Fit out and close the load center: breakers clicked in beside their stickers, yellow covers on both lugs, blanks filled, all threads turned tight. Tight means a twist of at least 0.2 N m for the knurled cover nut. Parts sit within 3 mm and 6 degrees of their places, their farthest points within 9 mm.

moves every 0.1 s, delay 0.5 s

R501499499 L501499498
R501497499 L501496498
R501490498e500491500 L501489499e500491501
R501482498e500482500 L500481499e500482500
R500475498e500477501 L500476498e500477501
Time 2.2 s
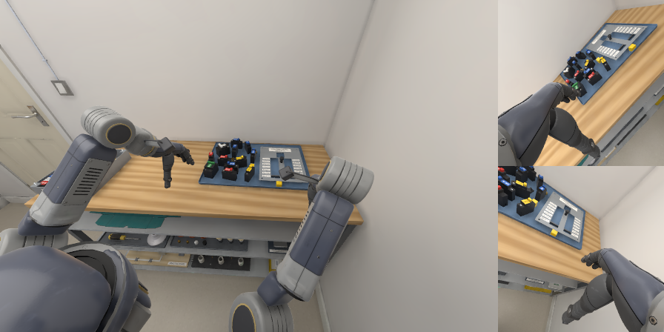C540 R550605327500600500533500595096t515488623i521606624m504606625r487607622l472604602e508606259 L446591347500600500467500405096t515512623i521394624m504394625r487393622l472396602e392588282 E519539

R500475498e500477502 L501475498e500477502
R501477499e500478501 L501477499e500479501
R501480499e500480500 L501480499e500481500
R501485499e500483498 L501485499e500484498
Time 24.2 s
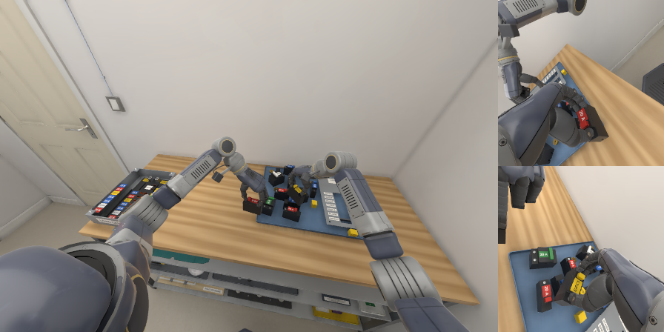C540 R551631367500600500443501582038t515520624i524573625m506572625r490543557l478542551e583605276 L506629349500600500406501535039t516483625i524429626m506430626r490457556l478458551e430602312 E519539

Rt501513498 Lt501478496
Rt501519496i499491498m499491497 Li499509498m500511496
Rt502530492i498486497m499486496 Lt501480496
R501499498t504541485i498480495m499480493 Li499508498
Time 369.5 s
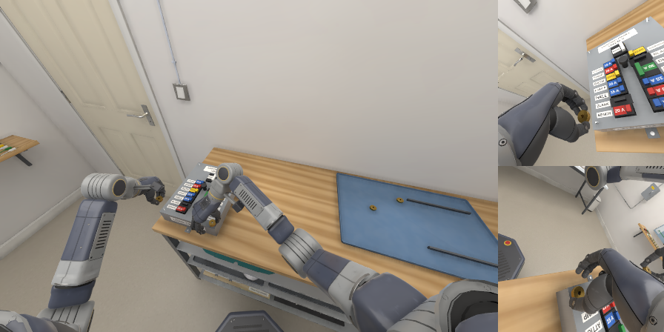C544 R464649319500600500416500446043t516513625i524571625m506571625r490540566l479539560e537620286 L415634341500600500505500400018t514469624i524437625m506437625r490457556l478458551e406623249 E497543

R497500498t496503500
R492499498t495503500
R490499502t495502499
R490499506t494502499
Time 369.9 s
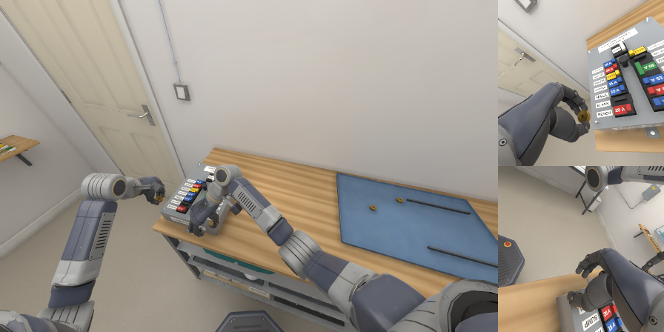C544 R464648318500600500416500446034t520522624i524571625m506571625r490540566l479539560e537620286 L415634341500600500505500400018t514469624i524437625m506437625r490457556l478458551e406623249 E497543

R493499509t491501499
R497499512t489499500
R503500512t492495500
R508500511t494493501
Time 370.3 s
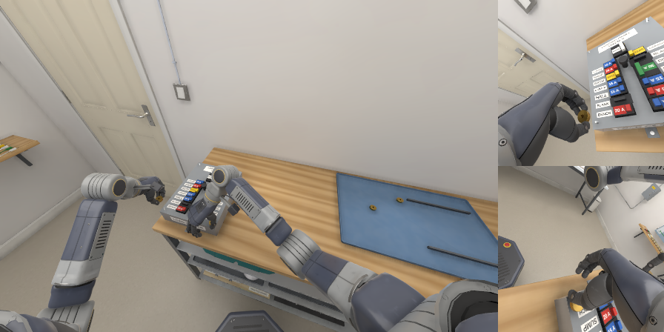C544 R461649318500600499416500446033t521524625i524571625m506571625r490540566l479539560e535619287 L415634341500600500505500400018t514469624i524437625m506437625r490457556l478458551e406623249 E497543

R511499507t498492501
R514500502t500490502
R513500497t503493501
R511499494t506494501
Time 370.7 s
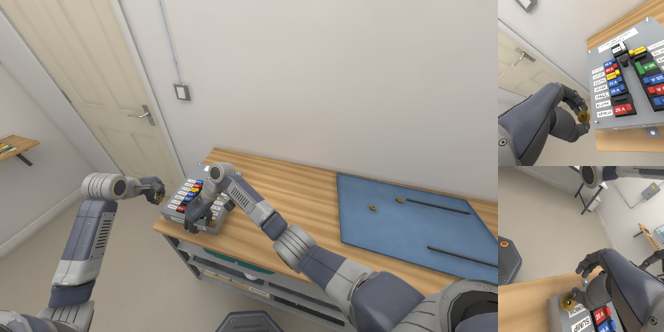C544 R459649322500600500416500446028t512529623i524571625m506571625r490540566l479539560e534616290 L416634341500600500505500400018t514469624i524437625m506437625r490457556l478458551e407623249 E497543

R507499494t507498501
Rt507501501
Rt506503500
Rt504505500
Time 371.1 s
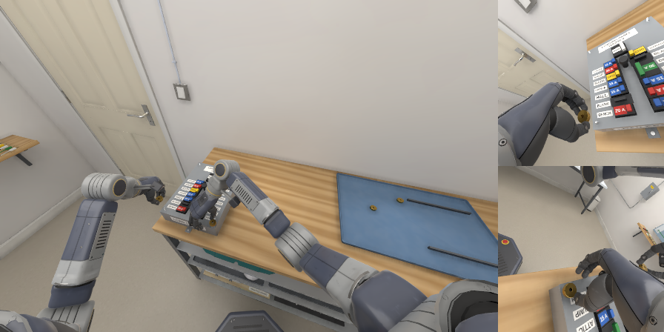C544 R463649324500600500416500446037t507520624i524571625m506571625r490540566l479539560e536616289 L416634341500600500505500400018t514469624i524437625m506437625r490457556l478458551e406623249 E497543

Rt503506499
Rt502507499
R504499500t500503499i500496500m500496500
R509500502
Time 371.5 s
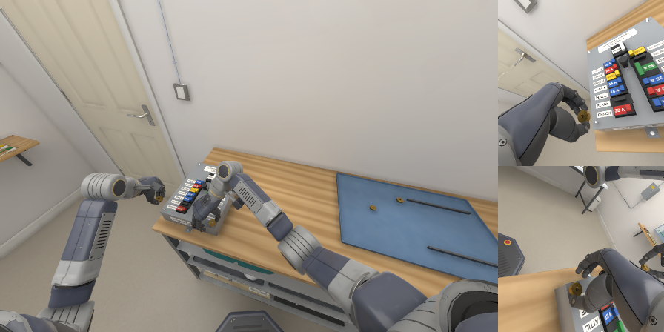C544 R465649323500600500416500446040t515516625i524571625m506571625r490540566l479539560e537618289 L415634341500600500505500400018t514469624i524437625m506437625r490457556l478458551e406623249 E497543

R509500503t499501500
R506500502t499499500i500496500m500496500
Ri500496500m500496500 Lt501487496i499506499m501504499
Ri500496500
Ri500496500m500496500
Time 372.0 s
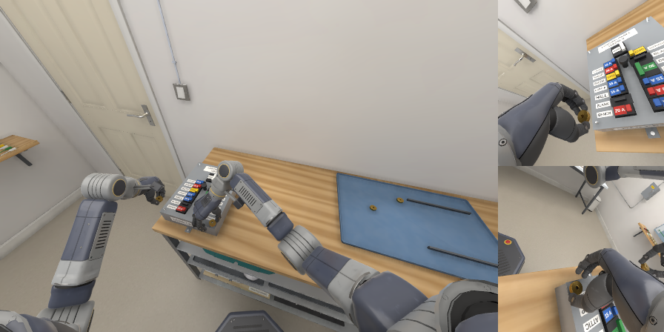C544 R466649324500600500416500446034t516520624i524569625m506569625r490540566l479539560e538618289 L415634341500600500505500400018t514469624i524437625m506437625r490457556l478458551e406623249 E497543

Ri500496500m500501500
R501500499500504500500i500496500
R501500499500512500500i500496500 Lt502489497m500506498
R502500499500518500500t500505500i500499500m500498500
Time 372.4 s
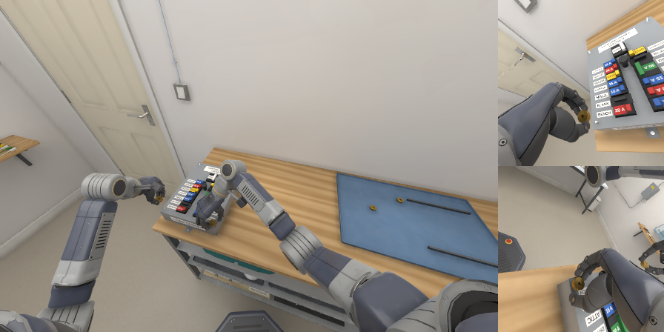C544 R468649325500600500416499446031t515519624i524564625m506565625r490540566l479539560e538618289 L415634341500600500505500400018t514469624i524437625m506436625r490457556l478458551e406623249 E497543

R502499499501519500500t501516497i499495498m500493498r500500498l500501498
R501499500501519500500t502528493i498489495m500487495r500500497l500500497
R501500500500519500500t503532489i497485494m500484493 L501499499
R501499501500520500500t502526490i497486494r500500497l501500497
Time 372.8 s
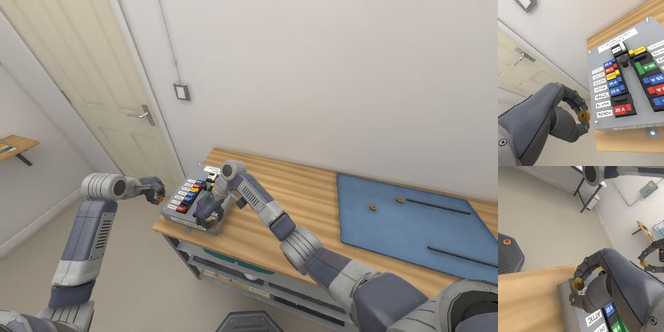C544 R468649324500600499412500453029t515519624i524561625m506566625r490540566l479539560e539619287 L415634341500600500505500400018t514469624i524436625m507436626r490457556l478458551e406623249 E497543

R501499501501520500500t502527489i497484494m499482492r500500497
R501499501501519500500t502527489m498481492l501501498
R501499501500519500500t502528489i496484495m498480492r500500497l500500498
R501499502500520500500t502529488m499479491l500500498
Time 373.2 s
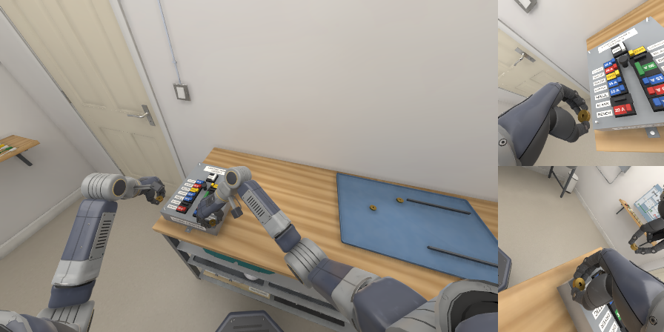C544 R468649324500600499402500480015t516530623i524558624m506563624r490540564l479539557e542625281 L415634341500600500505500400018t514469624i524436625m507436625r490457556l478458551e406623249 E497543

R502499502501520500500
R503499503501520500500i498486494m499479490r500501497l500501498
R503499503501520500500
R504499505501520500500t503531487i498487495m495475488
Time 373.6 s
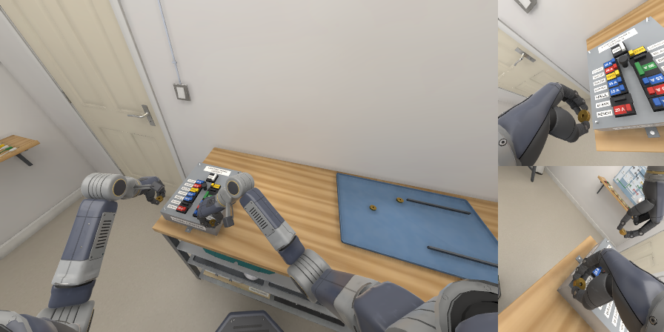C544 R467649324500600499400500508012t516531623i524554624m505562625r491540561l479540555e543629276 L415634341500600500505500400018t514469624i524436625m507436625r490457556l478458551e406623249 E497543

R505499506501520500500i498493497r499501499l500501499
R504499505500520499500
R504500504500521499500t500529487i498491496m500473486r499501499
R504500504501516499500
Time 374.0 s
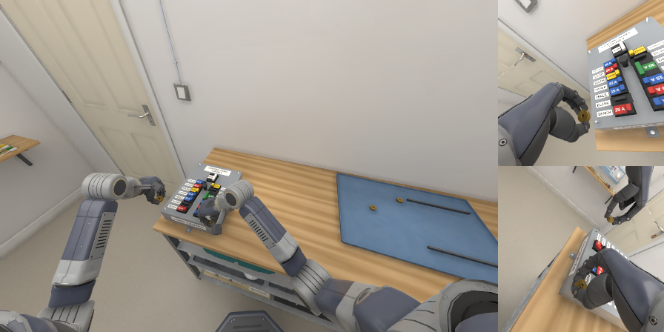C544 R467649324499600500407500537007t517533623i523549623m503563626r491541557l479540552e544631271 L416634341500600500505500400018t514469624i524436625m507436625r490457556l478458551e407623250 E497543

R506500504501508499500t497520490i498491495m499477489r500502499
R508501503500503499500t496518491i496484493m500477489
R509501502
Rm504480490 Lt503489497
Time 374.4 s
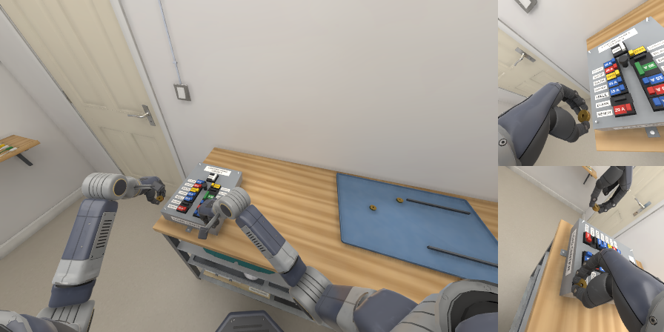C544 R467649324499600500421499562000t522542621i522547623m506563627r490542556l478541551e544633267 L416634341500600500505500400018t514469624i524436625m507436625r490457556l478458551e407623250 E497543

R502499498500500500500t495519491m501478489
hold
Rt495520490
Rt495520490i492482492m499479489
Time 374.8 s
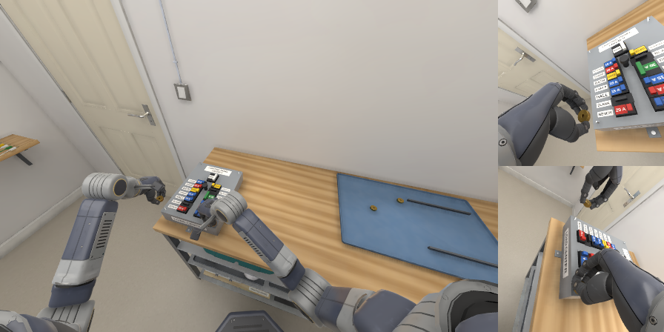C544 R467649324498600500426499567000t525545619i526552625m504559626r490543556l478541551e544633266 L416634341500600500505500400018t514469624i524436625m507436625r490457556l478458551e407623249 E497543

Rt496520490l500501500
Rt495514493i494486494m499483491r500499501l500500501
Rt492497500i499502499m499498496r500499502
Rt491479503i501517500m500512498r500496506l501497505
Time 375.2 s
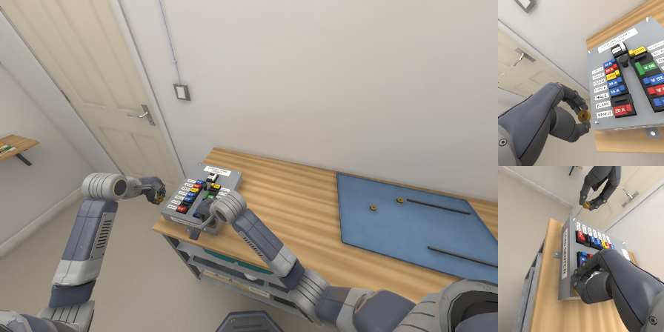C544 R465648324498600501426498567000t524545620i527552625m506557627r490543556l478541551e543633266 L416634341500600500505500400018t515469624i524436626m507437625r490457556l478458551e407623249 E497543

Rt491475504i499520500m500515498r500498506l501498504
Rt490471505m500516499l500499504
Rt491477503i499508500m500508500r500500502l500500502 Lt500488497
Rt497493501m500502501r500500502l500500502
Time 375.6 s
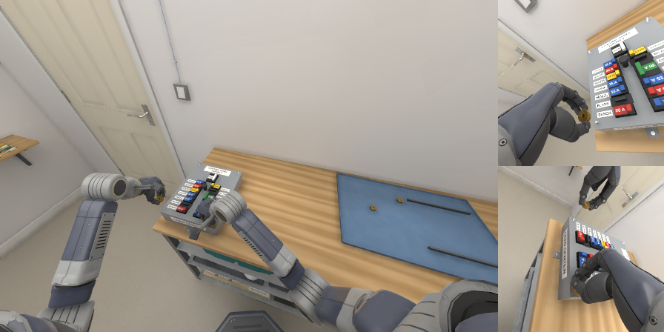C544 R466648324498600501426498567000t524545620i525553626m506558627r490542557l478541552e543633266 L416634341500600500505500400018t516469624i524436626m507437625r490457556l478458551e407623249 E497543

Rt500501500r500500502
R502499499500499499500t502506500i499499499r500500502l500500502
R506498500500497499500m500499500r500500502
R506492501500494499500
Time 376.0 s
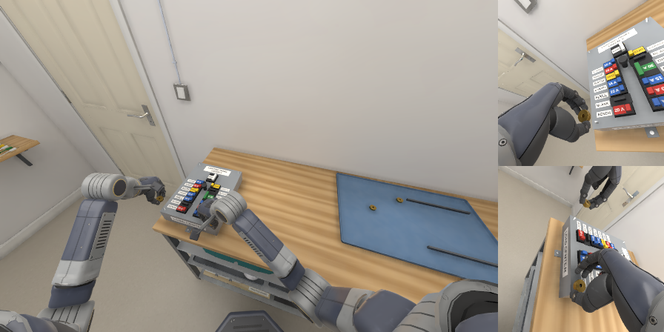C544 R466648324498600500426498567040t514518624i524573626m506574625r490540563l478540556e543633267 L415634341500600500505500400018t515469624i524436626m507437625r490457556l478458551e406623249 E497543

R504484500500491500500l501500501
R502485500500488500500
R501493499500486500500
R501499499500485500500
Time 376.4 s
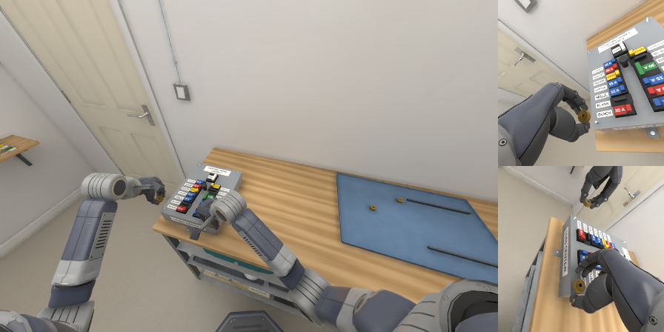C544 R467648324499600500424499565038t514520624i524572625m506573626r490540565l478539559e543633267 L415634341500600500505500400018t514469624i524436626m507436625r490457556l478458551e406623249 E497543

R501499499500484500500
R501499499500484500500
R501500499500485500500
R501500499500485500500
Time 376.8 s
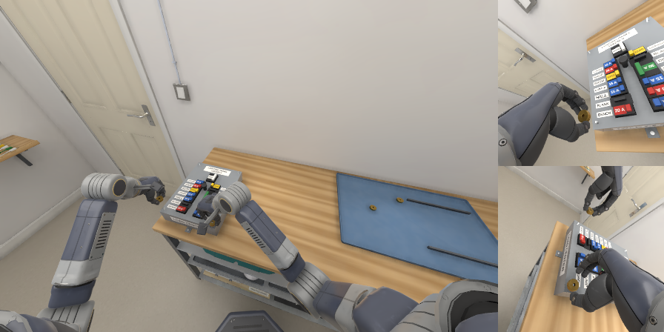C544 R467644325500600500414500552036t515521624i523572625m506573626r490540566l479539559e543631270 L415634341500600500505500400018t514469624i524436626m507436625r490457556l478458551e406623249 E497543

R501500499500484500500
R502499499500484501500
R502499499499485501500
R501499499500485500500
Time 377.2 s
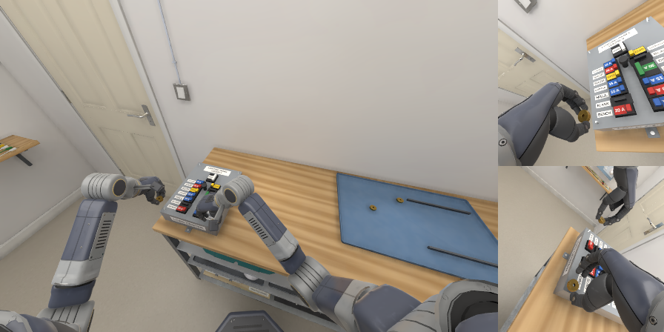C544 R467644325500600500405500530036t515521624i523572625m506573626r490540566l479539559e543629274 L415634341500600500505500400018t514469624i524436626m507436625r490457556l478458551e406623249 E497543

R501500499500484500500
R501500499500484500500
R501499499500485500500
R501499499500485500500
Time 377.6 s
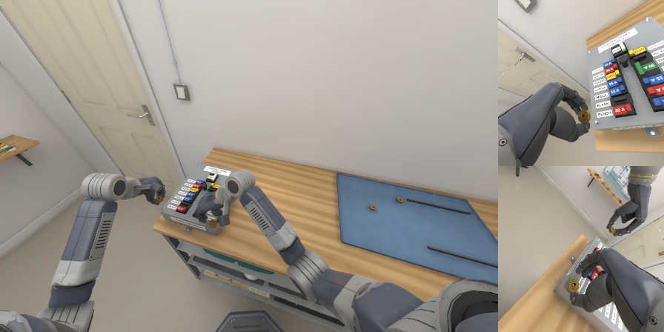C544 R468644325499600500400499507036t515521624i523572625m506573626r490540566l479539559e543627278 L415634341500600500505500400018t514469624i524436626m507436625r490457556l478458551e406623249 E497543

R502500499500484500500
R502499499500484500500
R501499499500485500500
R501501499500485500500 Lt502488496
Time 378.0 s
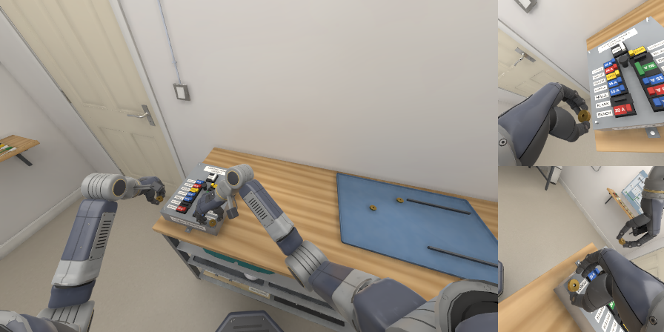C544 R468644325500600500401500483036t515521624i523572625m506573626r490540566l479539559e541624282 L415634341500600500505500400018t514469624i524436626m507436625r490457556l478458551e406623249 E497543

R501502499500485500500
R501507499500489500500
R501515499500495500500
R501513499
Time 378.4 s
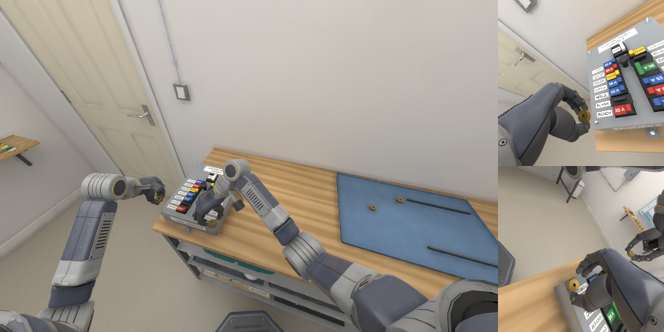C544 R468644325500600500408500460036t515521624i523572625m506573626r490540566l479539559e539620287 L415634341500600500505500400018t514469624i524436626m507436625r490457556l478458551e406623249 E497543

hold
R501500499
hold
Rt500501500m500498500
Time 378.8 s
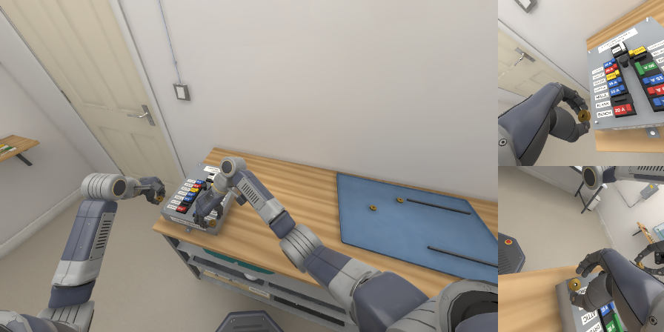C544 R468647325500600500416500446036t515521624i523572625m506573626r490540566l479539559e538617289 L415634341500600500505500400018t515469624i524436626m507436625r490457556l478458551e406623249 E497543

Rt500504500i500496500m500495500
Rm500495500
Rt500504500m500495500
Rt500504500i500496500m500494500
Rt500504500i500496500m500495500
Rt500504500m500494500
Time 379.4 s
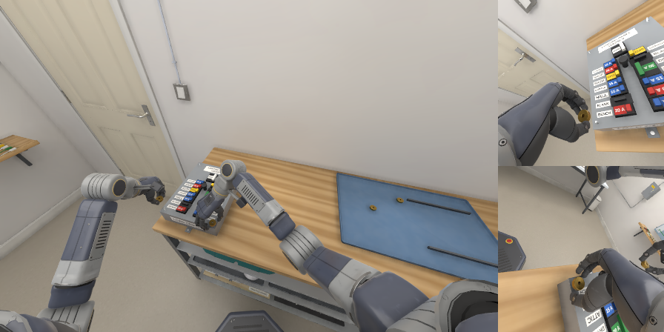C544 R468649325500600500416500446034t515522624i523571625m506571626r490540566l479539559e538618289 L415634341500600500505500400018t515469624i524436626m507436625r490457556l478458551e406623249 E497543

Rt500504500i500496500m500499499
Rt500499500i500496500m500500499
Rt500499500
Rt500504499i500500499m500497499
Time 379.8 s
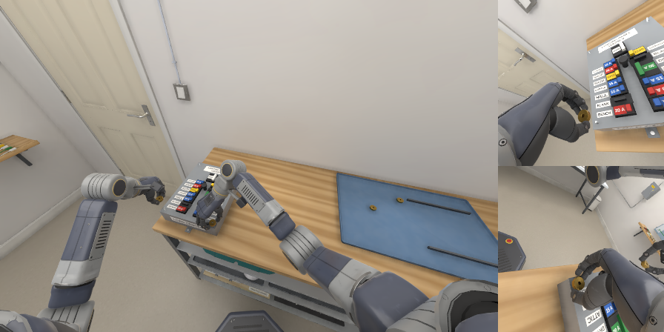C544 R468649325500600500416500446023t515527624i523566625m506565626r490540566l479539559e538618289 L415634341500600500505500400018t515469624i524436626m507436625r490457556l478458551e406623249 E497543

Rt502518495i499494498m500491497r500500498l500500498
Rt503527491i498489496m499487495r500500497
Rl501500497
Rm499487495r500500497
Rt503526490i498487496m500486494r500500497l501501498 Lt502489497m499506497
Rt504529488i498486495m500485493l500500498
Rt505532486i498484494m500483492r500500497l500500498
Rl500500498
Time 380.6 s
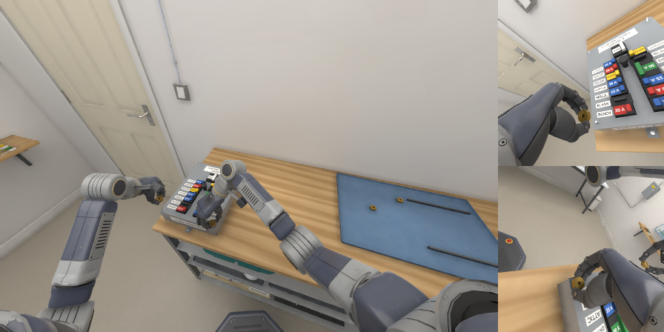C544 R468649325500600500416500446017t515530624i523562625m506563625r490540564l479539558e538618289 L415634341500600500505500400018t515469624i524436626m507436625r490457556l478458551e406623249 E497543

R501499498500506500500r500501497l500501498
R501499498500514500500l500501498
R501499498500518500500
R501499499500519500500t506532486r500501498l500501498
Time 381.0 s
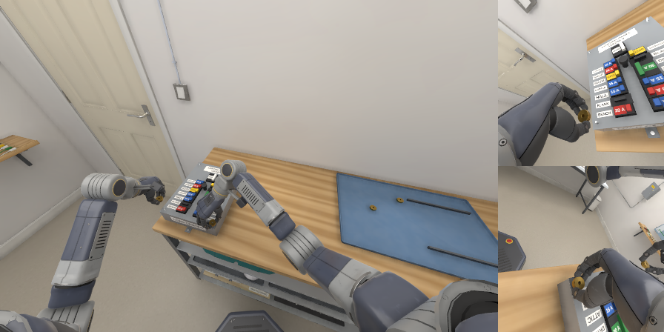C544 R468649325500600500416500446016t514531624i524562625m506563625r490540560l479540555e538618289 L415634341500600500505500400017t515469624i524436626m506437625r490457556l478458551e406623249 E497543

R500499499500520500500 Lt500489497
R500499499501520500500t510533486i497486495r499501499
R501499499501520500500
R501499500500520501500t514533485i497488495m498482491r499502499
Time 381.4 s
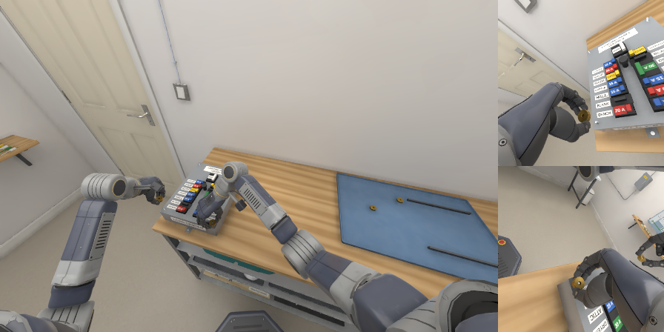C544 R468649324500600499408500461016t512531624i524561625m507563625r490541558l479541552e540621285 L415634341500600500505500400017t515469624i524436626m506437625r490457556l478458551e406623249 E497543

R500499500500519501500
R500499502501519500500
R501499502501520500500
R501499502501520500500t506531486m499480491
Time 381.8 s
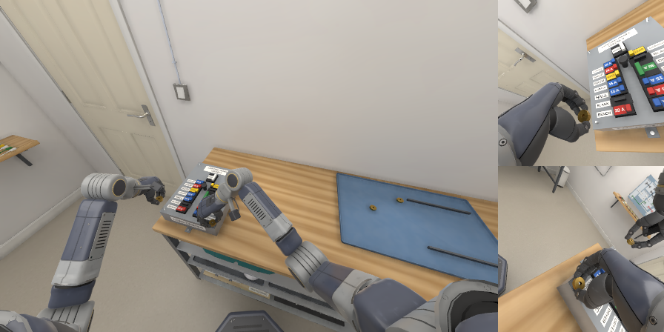C544 R468649324500600500401500489016t508531623i524560624m507564625r490542556l478541551e542626279 L415634341500600500505500400017t515469624i524437625m506437625r490457556l478458551e406623249 E497543

R501499503500520500500
R501499503500520500500
R502499503501515500500i499491497m499479490
R502499503
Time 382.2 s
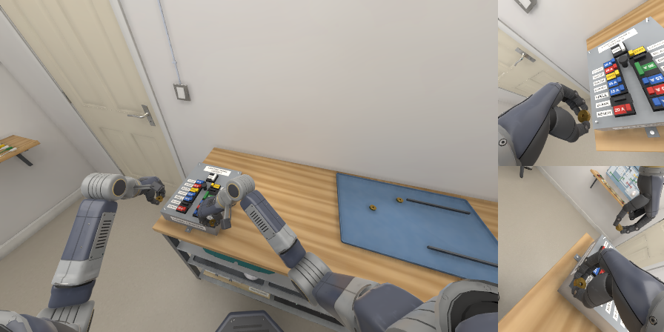C544 R467649324499600500401500517014t516532624i523558624m506564625r490543556l478542551e544630274 L415634341500600500505500400017t515469624i524437625m506437625r490457556l478458551e406623249 E497543

hold
Rt497526488i498491496m500480491
R502499499500500500500t495513494i498490496 Lm501505499
R503499499t495513494
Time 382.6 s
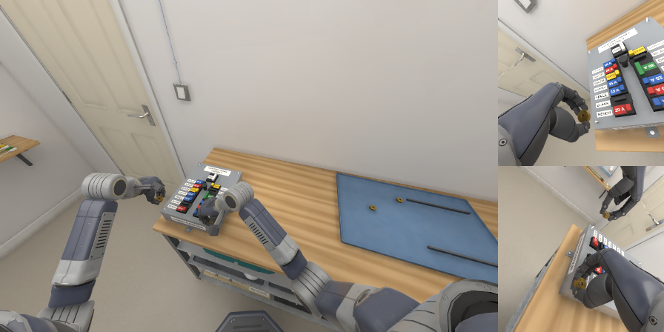C544 R467649324499600499409499541014t515532624i523557623m506565626r490543556l478542551e544632270 L415634341500600500505500400017t515469624i524437625m506437625r490457556l478458551e406623250 E497543

Rt496513493i498487495m500483492
Rt496514493
Ri498485494
Rt496510495i499487495m501485493r500500501l500500501
